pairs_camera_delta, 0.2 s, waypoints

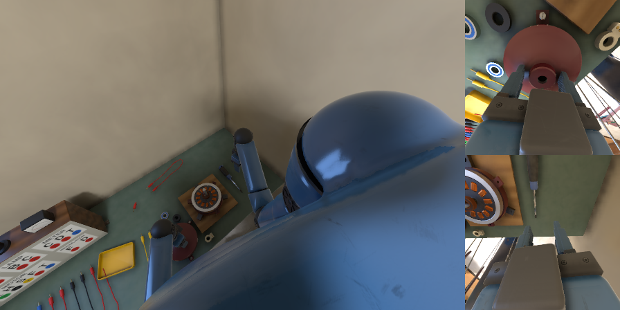R 42 55 877, 0 57 82, 65 -63 43, 44. L -254 396 817, 0 56 83, 86 42 -29, 70. Base. Camera 951, 0 -56 -83

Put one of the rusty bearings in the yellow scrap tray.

R: position x=+0 y=+0 z=+0 rotation rx=+0.2 ry=+0.1 rz=+0.0 | L: position x=+0 y=+0 z=-1 rotation rx=+0.1 ry=-0.1 rz=+0.0 | base forward=+0 left=+0 turn_left=+0.0
